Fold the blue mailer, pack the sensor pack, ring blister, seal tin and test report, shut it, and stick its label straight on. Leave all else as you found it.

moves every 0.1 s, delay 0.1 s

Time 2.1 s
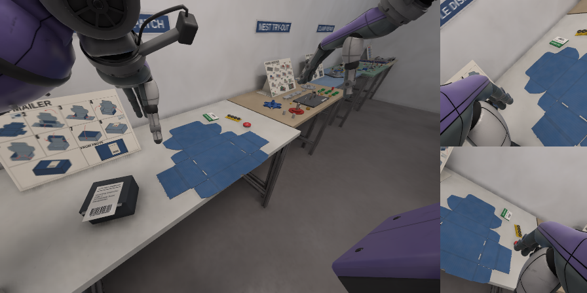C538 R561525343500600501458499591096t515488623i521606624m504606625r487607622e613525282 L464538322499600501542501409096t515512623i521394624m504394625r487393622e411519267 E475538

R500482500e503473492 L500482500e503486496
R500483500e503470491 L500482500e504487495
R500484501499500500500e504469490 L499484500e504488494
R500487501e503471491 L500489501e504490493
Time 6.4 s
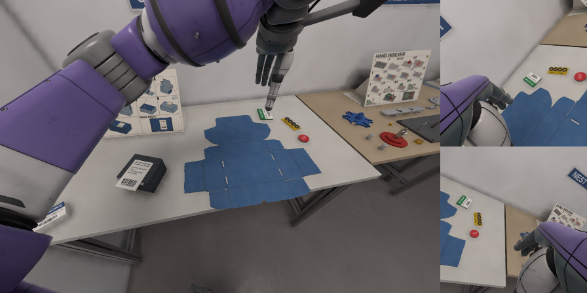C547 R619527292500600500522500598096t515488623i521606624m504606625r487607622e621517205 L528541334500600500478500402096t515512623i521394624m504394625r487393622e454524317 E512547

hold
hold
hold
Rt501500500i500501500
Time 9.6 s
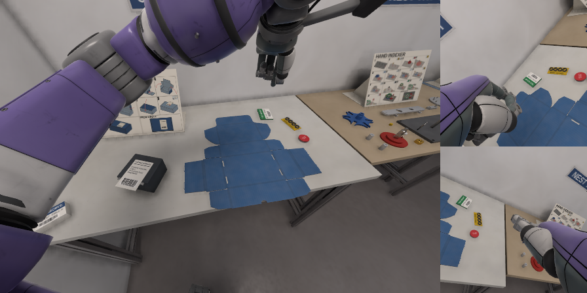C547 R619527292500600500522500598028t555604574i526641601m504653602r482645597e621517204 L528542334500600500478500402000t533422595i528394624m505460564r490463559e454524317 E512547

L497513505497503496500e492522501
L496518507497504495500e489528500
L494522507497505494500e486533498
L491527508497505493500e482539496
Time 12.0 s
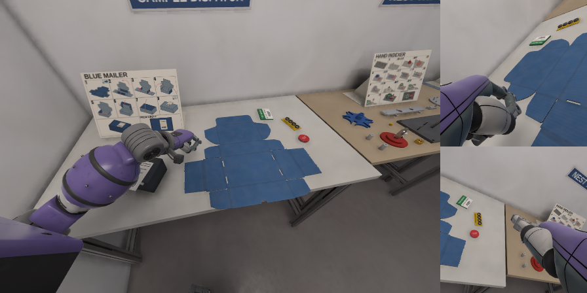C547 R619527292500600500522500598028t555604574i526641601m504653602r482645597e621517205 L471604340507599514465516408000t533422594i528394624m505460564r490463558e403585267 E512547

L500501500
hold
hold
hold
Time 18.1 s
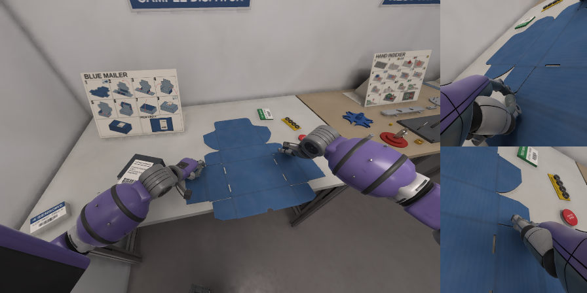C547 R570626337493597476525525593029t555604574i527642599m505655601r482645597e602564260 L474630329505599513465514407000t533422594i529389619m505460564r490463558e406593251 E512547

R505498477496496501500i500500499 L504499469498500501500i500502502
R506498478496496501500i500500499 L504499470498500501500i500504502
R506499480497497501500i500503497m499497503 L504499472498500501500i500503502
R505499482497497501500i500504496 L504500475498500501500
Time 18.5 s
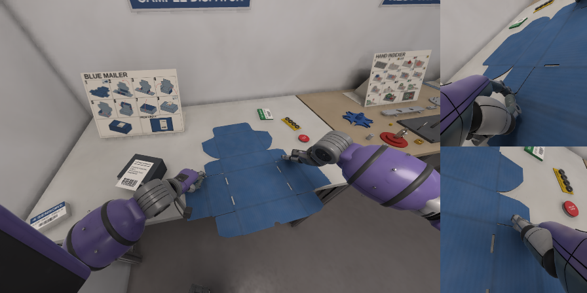C547 R572625327494596472520529594028t555604574i527640602m505654601r482645597e607562254 L475630316504599511465512407000t533422594i529390621m505460564r490463558e405593243 E512547

R502500488m499496504 L502500485
Ri500503496
L500501499499500500500i500502501
Ri500500499 L500501500
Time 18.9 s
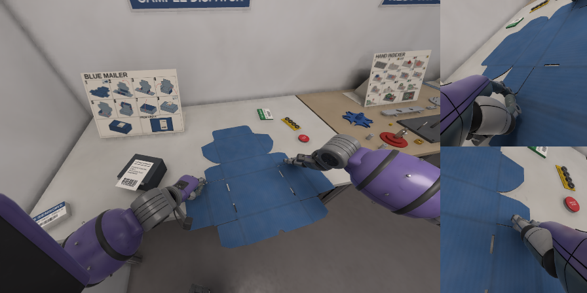C547 R573625323494595471518530594030t555604574i527644597m504654601r482645597e610561250 L476630310504599510465511407000t533422594i529390621m505460564r490463558e405593238 E512547

R500499500i500499501m500497504 L500499500
R499491500499499500500 L500493501
R498483500500499500500 L499486502e497498509
R495484498503499500500m500499501 L498484506i500499500e495496512
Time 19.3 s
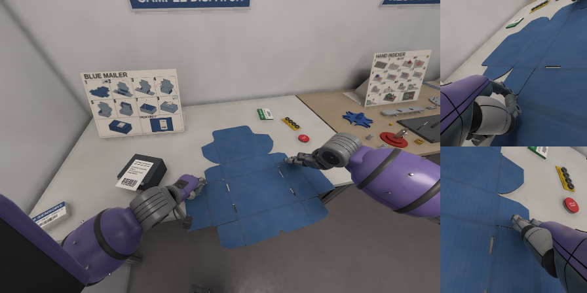C547 R573623323494595470517530594028t555604574i526643597m504651605r482645597e610561250 L476628310504599509465510407000t533422594i529392622m505460564r490463558e405593239 E512547

R492491495506499499500m500502497 L498486511501502499500
R487499490510499498500 L496491520502505498500i500499499
R483504487514499498500 L494495529503507498500
R480506484517498498500m500501499 L492497537504509497500
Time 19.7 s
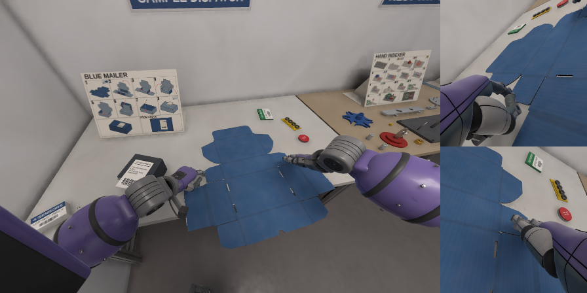C547 R569620321497598481516520597029t555604574i526643597m504652603r482645597e611560247 L474623316506599511461512409000t533422594i529391622m505460564r490463558e402591244 E512547

R478508482519498498500 L491497541505510496500
R478508482519498498500 L491497541505510496500
R477508481520498498500 L491497542505510496500
R477508482519498498500e497516481 L492497541505510496500
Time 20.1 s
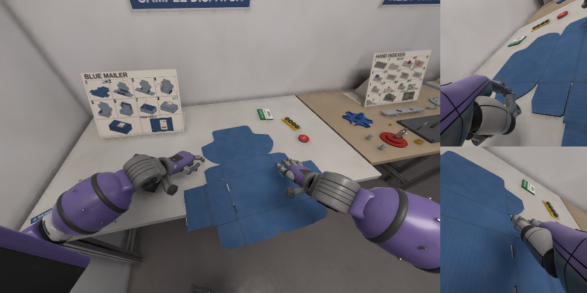C547 R560623315500600508514492599029t555604574i527643597m504653602r482645597e613565238 L471622333512598516449520416000t533422594i529390621m505460564r490463558e397585254 E512547

R477509482519498498500e494519482 L491497541505511496500
R478509483519498497500e491521482 L491497541505510496500
R478510483520498497500e487524481 L491497542505510496500
R478512485520498498500e484525483 L491497542505510496500
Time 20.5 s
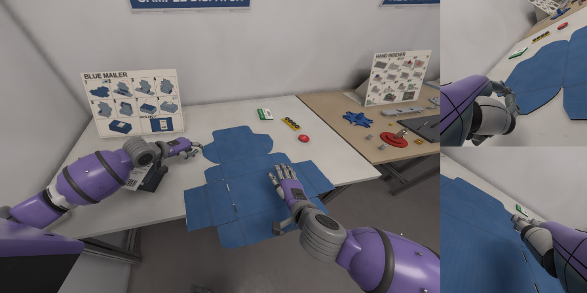C547 R551625309503594535510465593029t555604574i527643597m504653602r482645597e610572230 L468621351520596520439528426000t533422594i529390621m505460564r490463558e395578266 E512547

R477516488519499498500 L491498541505510497500
R477519492519500498500 L490497542505510497500
R477520495519500498500 L492497541505510496500
R479520496516500498500 L495498536504509496500
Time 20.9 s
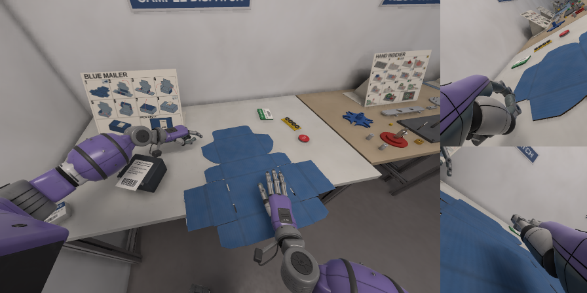C547 R541631305505580559508440580029t555604574i527643597m504653602r482645597e603583223 L464619368527593523430536438000t533422594i529390621m505460564r490463558e398573278 E512547

R484518497512500498500 L499501527504507497500
R491517499508500499500 L504504518503504498500
R495517499504499500500 L509508510502501499500
R498517500 L512508507502500499500
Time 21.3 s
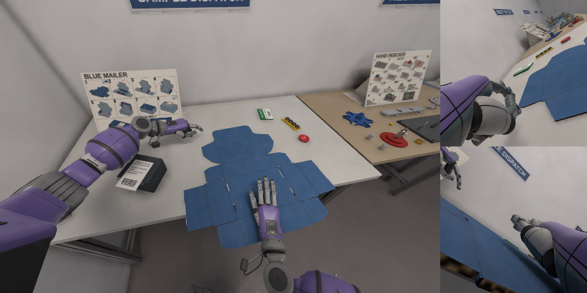C547 R536638305507570571507429570029t555604574i527643597m504653602r482645597e593592222 L465620378534591524427541445000t533422594i529390621m505460564r490463558e409577286 E512547

R499516500500500500500 L511509506502500499500
R501510500 L507506504501500499500
hold
hold
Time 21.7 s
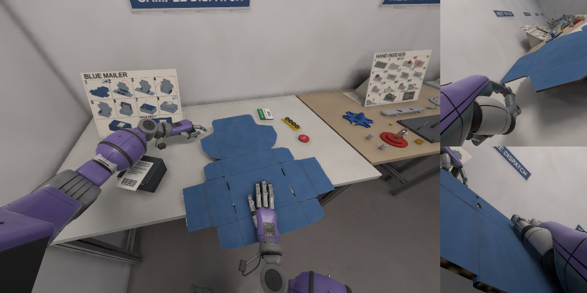C547 R535643305506570571507428569029t555604574i527643597m504653602r482645597e591594222 L469623381535590526428544446000t533422594i529390621m505460564r490463558e414579287 E512547

hold
L512501503
L524502507501500499500
L532503509502500498500
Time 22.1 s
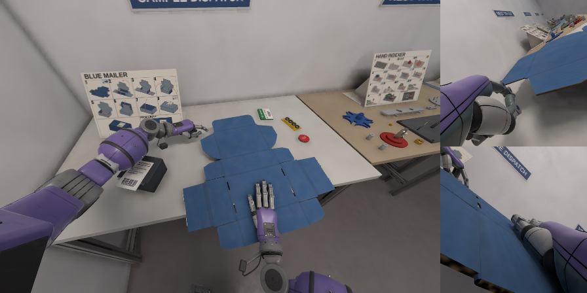C547 R535643305506570571507428570029t555604574i527643597m504653602r482645597e591594222 L472623381535590526428544446000t533422594i529390621m505460564r490463558e415579288 E512547

R500501500499500500500e501499504 L530502508
R499502498494500500500 L524501506501500498500
R498502497488500501500 L517499504501500498500
R498502495484500501500 L509498502501500498500
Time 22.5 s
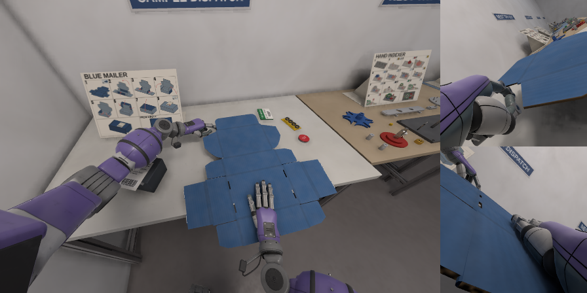C547 R535644304506574567507433574029t555604574i527643597m504653602r482645597e591593222 L483624384538588527429547447000t533422594i529390621m505460564r490463558e423581292 E512547

R498502494481500502500t501499501 L505496500502500499500
R499502493480500502500 L502495499
R499503493482500501500r500499501 L502492497501500499500i500499500
R500504494487500500500r500499502 L503482494
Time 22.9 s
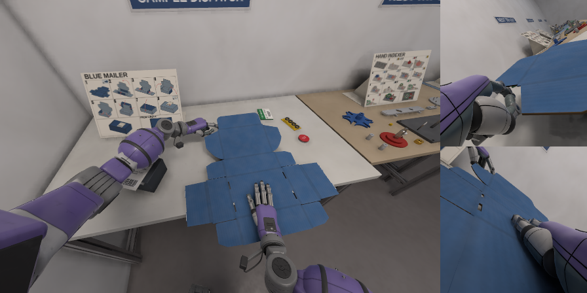C547 R534644301504588547509453588031t555604574i526645595m504655600r482646596e595591223 L485622384539587529430549448000t533422594i529391622m505460564r490463558e424582292 E512547

Rm501497503r500499502 L504471490
R500506498i501497504m501497504 L506462486
Rr501497504 L507459482i501497499
Ri501496505r501496505 L508459478499501500500i501496499e474482497
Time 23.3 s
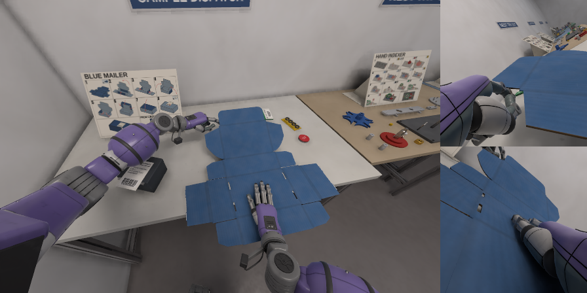C547 R534644300504591541509458590032t555604574i526647593m504657597r482648594e596590223 L487610380539587530430549448000t533422594i528392622m505460564r490463558e417579290 E512547

Rm501495507r501495506 L508460475499502501500
Rt502498502m501494507 L508461473498503502500i501496498
R500506498496499500500i501495505m501493508r501495506 L508461472498504502500i501498499
Ri501495505r501495506 L508464470497505503500i501498498
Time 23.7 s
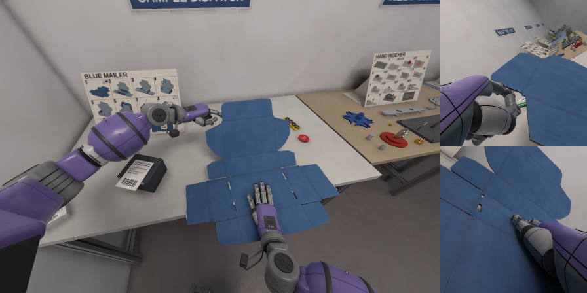C547 R534644300504591542509458590032t555604574i527646594m504656599r482647595e595590223 L490594369538588527428547449000t533422594i528391622m505460564r490463558e407572289 E512547

Ri501494506r501495506 L509466468496506505500i501497498
R499507498m501494507r501495506 L509469466496508507500
Ri501494506m501493507r501494506 L510470465496509507500i502497499
Ri501494506m501493507 L510474463495509508500
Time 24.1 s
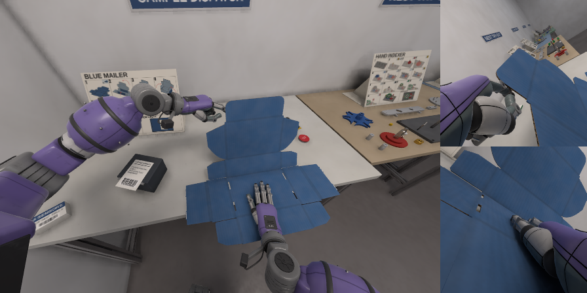C547 R534644300504591542509458590031t556603575i527644595m504655600r482646596e596590224 L493580355534592520420539454000t533422594i529389621m505460564r490463558e402566289 E512547

Rt501500500i501494507m501493508 L511477461495509508500
Ri501495506m501493508 L512480459495509509500
L512484458495509509500i501500500
Rt501499500i501494507m501492508 L513489457496509509500i500501500
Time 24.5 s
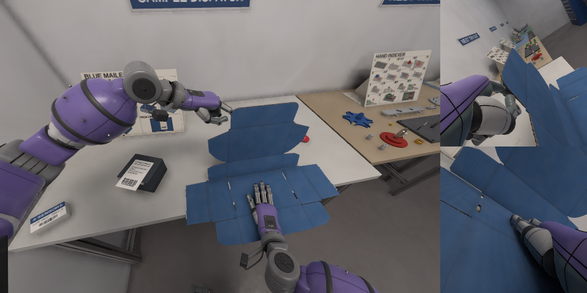C547 R534643300504591542509458590031t556603575i527644596m504655601r482645597e595590224 L497571338524596511412527462000t533422594i530388620m505460564r490463558e402560293 E512547

Rt502499500 L513495457496509509500
Rt501500500 L513503458497508508500i500501501
Rm501492508 L513510459497508508500
Rt499501500m502492509r501494506 L511515464497507507500i500501501
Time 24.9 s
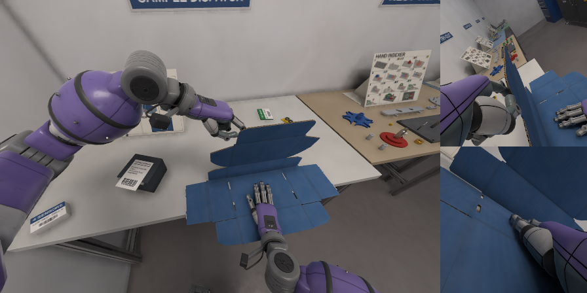C547 R534643300504591542509458590031t558603575i527644596m504654601r482645597e595590224 L501571320514599505405514472000t533422594i529389621m505460564r490463558e406558297 E512547

Rt500500499 L509518472498505506500i500501500
Rt500500499 L506526484498503504500i500502500
Rt499500500r501494507 L503533492i500501500
Rt498501501i500494506 L501540499499501501500
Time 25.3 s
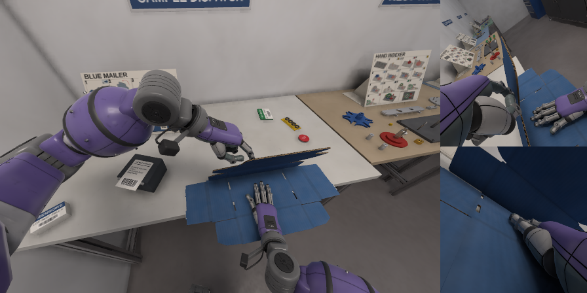C547 R534643300504591542509458590031t558603574i527644597m504654601r482645597e595590224 L504579310507600501403507477000t533422594i529390621m505460564r490463558e409561298 E512547

Rt498501501 L500545502
L498547505500500501500
Rt501500500m502491509 L497547508501499500500e493512485
L496546511501498499500i501501501
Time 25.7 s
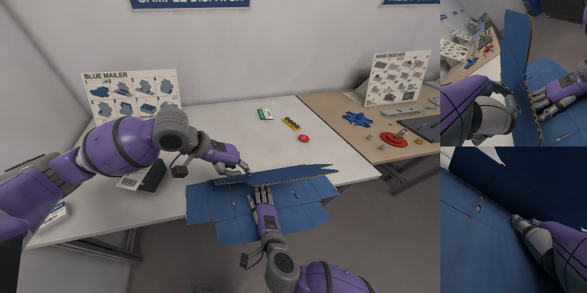C547 R534643300504591542509458590030t556604575i527643597m504654602r482645597e595590224 L504597311506600501403506478000t533422594i528389621m505460564r490463558e407568292 E512547

L496545514501498497500i501502501
Rt499500500 L496540513501498497500
Rt498501500 L496533511501499498500i501501500
L497520507501499499500i501502500
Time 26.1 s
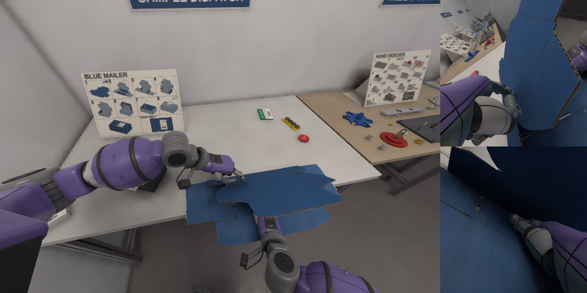C547 R534643300504591542509458590030t558603574i527643597m504653602r482645598e595590224 L503615316510600502404510475000t533422594i529389621m505460564r490463558e405573286 E512547

Rt500501500 L498509503
Rt500500499 Li501506502
Rt501500500 Li501505502
Rt499500500r501495505 L499503502500500501500
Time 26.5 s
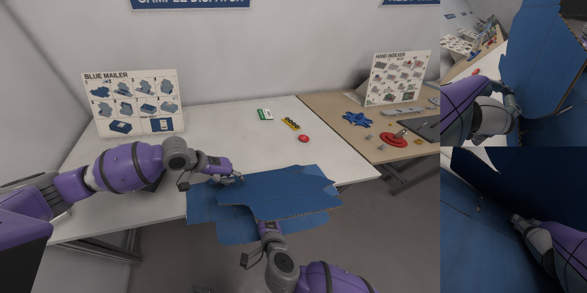C547 R534643300504591542509458590030t557603574i527643597m504654602r482645598e595590224 L502618317512599503404512474000t533422594i529386619m505460564r490463558e404574284 E512547

L494501510501498498500i500506502
L487500519502496494500i500506503
Rt498501500 L481502523503494491500i499506503
L476505522504492489500i499505502
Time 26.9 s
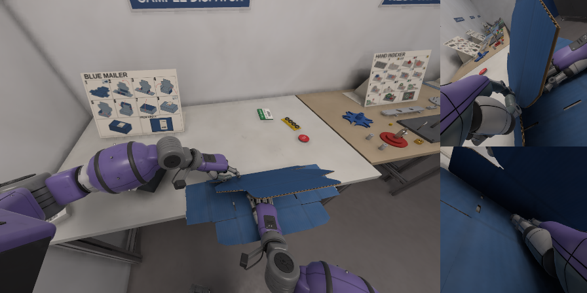C547 R534643300504591542509458590030t556603574i527643597m504654602r482645597e595590224 L499618322518598505406519471000t533422594i530390621m505460564r490463558e402573283 E512547

L472512516505491488500
L469518510505490489500i499499499
L467518501504490492500t500501501i500496499
Rm502491509 L466514494503489494500i500496499
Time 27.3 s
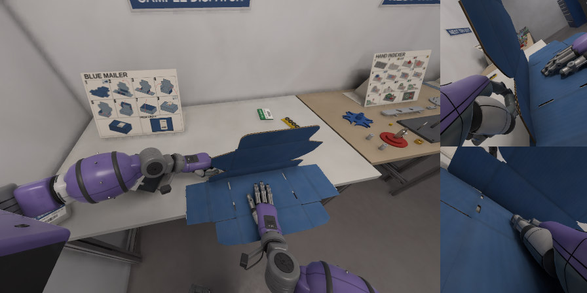C547 R534643300504591542509458590029t555604574i527643597m504654602r482645597e595590224 L488623328532594514415535461000t533421594i529393622m505460564r490463558e393569274 E512547

L473509487503490496500t500501501
L483506482502492498500t500501501
L495504476500494499500
L504503472500494500500
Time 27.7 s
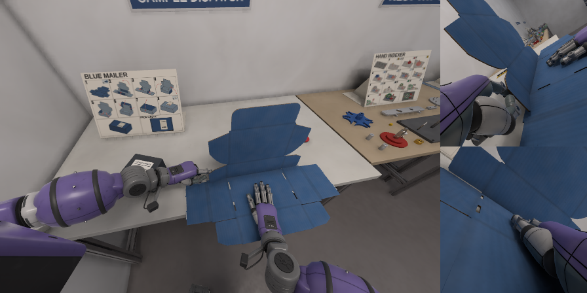C547 R534643300504591542509458590029t555604574i527643597m504653602r482645598e595590224 L478626323534591521423541451000t533422595i528390622m505460564r490463558e386567263 E512547

L512502471500494501500t500499500
L517500473499494502500
L524499478499495502500
L529499484499496502500i502500499
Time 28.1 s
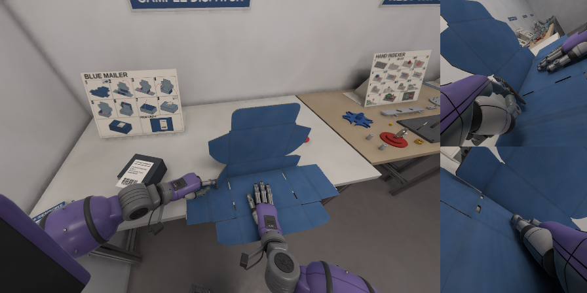C547 R534643300504591542509458590029t555604574i527643597m504653602r482645598e595590224 L484626311532592523427539445000t533422595i528390622m505460564r490463558e389578246 E512547

L532499493499498502500
L533499502499499501500
R499508497 L530500512i501500500
R499506497r501496505 L526500518
